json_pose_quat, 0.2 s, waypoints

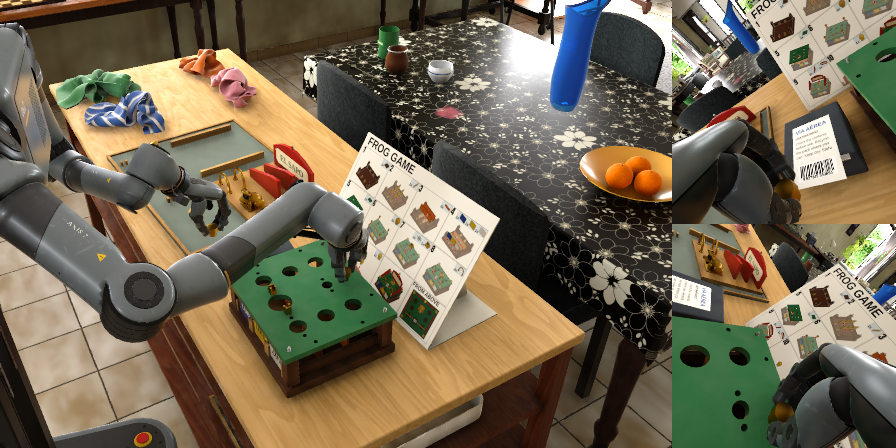R 628 -158 153, 0 1 -100, 53 85 0, 17, tips 17 31 123, 25 64 125, 6 65 125, -13 42 57. L 404 88 136, 0 1 -100, -88 -47 -1, 17, tips 17 -30 123, 25 -64 125, 6 -64 125, -14 -43 56. Base. Camera 326 -1125 983, 23 78 -58, 96 -29 -1
{"right": {"position": [0.628, -0.158, 0.153], "rotation": [0.002, -0.276, -0.961, -0.002], "gripper": 0.017, "thumb": [0.017, 0.031, 0.123], "index": [0.025, 0.064, 0.125], "middle": [0.006, 0.065, 0.125], "ring": [-0.013, 0.042, 0.057]}, "left": {"position": [0.404, 0.088, 0.136], "rotation": [0.005, -0.858, 0.513, 0.002], "gripper": 0.017, "thumb": [0.017, -0.030, 0.123], "index": [0.025, -0.064, 0.125], "middle": [0.006, -0.064, 0.125], "ring": [-0.014, -0.043, 0.056]}, "base": [0.000, 0.000, 0.000]}

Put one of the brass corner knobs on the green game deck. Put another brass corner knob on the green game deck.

{"right": {"position": [0.654, -0.202, 0.155], "rotation": [0.003, -0.280, -0.960, -0.002], "gripper": 0.003, "thumb": [0.019, 0.050, 0.117], "index": [0.024, 0.055, 0.122], "middle": [0.006, 0.056, 0.121]}, "left": {"position": [0.415, 0.038, 0.143], "rotation": [0.001, -0.856, 0.517, 0.001], "gripper": 0.003, "thumb": [0.019, -0.048, 0.117], "index": [0.024, -0.055, 0.122], "middle": [0.006, -0.055, 0.121], "ring": [-0.013, -0.043, 0.056]}}
